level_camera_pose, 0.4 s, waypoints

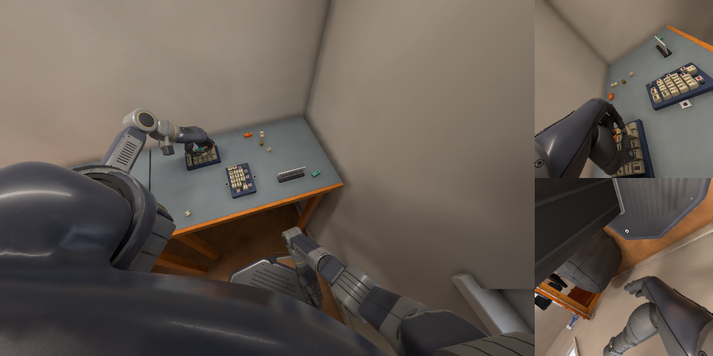R 168 782 -48, 34 -27 -90, 12 96 -24, 96, tips 15 -12 123, 21 106 124, 4 106 125, -13 107 122, -28 104 102. L -246 567 457, 4 100 3, -84 5 -54, 6, tips 18 -31 107, 18 -59 108, 7 -44 66, -10 -41 59, -21 -41 53. Base. Camera 1438, 0 86 52, 100 0 0
R542696238534473410512596476096t500500500i500500500m500500500r500500500l500500500 L439642364504600503416505446006t500500500i500500500m500500500r500500500l500500500 B500500500

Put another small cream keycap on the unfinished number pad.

L456645360506600498405506530002t500498498i500504498
